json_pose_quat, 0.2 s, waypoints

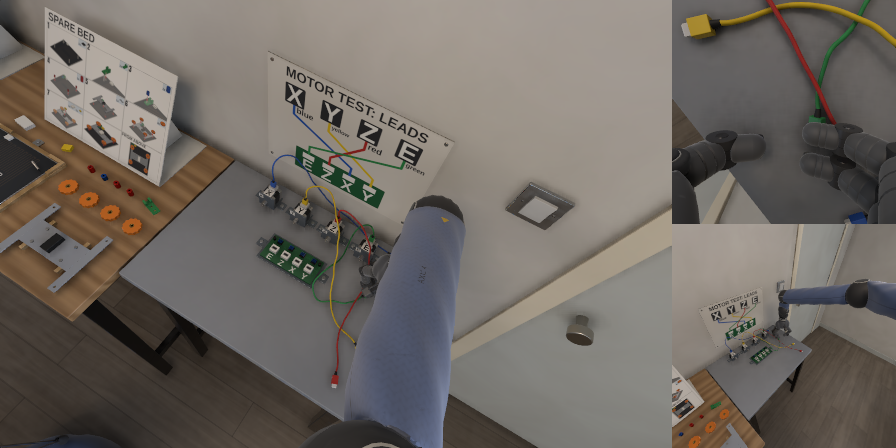R 880 -591 17, 0 -1 -100, 60 80 -1, 30, tips 0 -27 159, 15 25 160, -15 26 160. Base. Camera 493 -522 838, 54 12 -83, 43 -89 15
{"arm": {"position": [0.880, -0.591, 0.017], "rotation": [0.001, 0.317, 0.948, -0.005], "gripper": 0.030, "thumb": [0.000, -0.027, 0.159], "index": [0.015, 0.025, 0.160], "middle": [-0.015, 0.026, 0.160]}, "base": [0.000, 0.000, 0.000]}

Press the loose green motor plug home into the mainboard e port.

{"arm": {"position": [0.884, -0.582, 0.013], "rotation": [0.000, 0.317, 0.948, -0.004], "middle": [-0.015, 0.025, 0.160]}}
